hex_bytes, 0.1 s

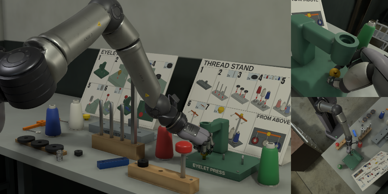R 171 412 1247, 27 83 49, 87 1 -49, 8, tips 14 26 104, 14 54 105, 5 38 52, -9 36 47. Base. Camera 461, 0 20 98, 100 -1 0

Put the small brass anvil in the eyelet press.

7FB80081D800800800FFF800800800800800800800800800800800800800800800
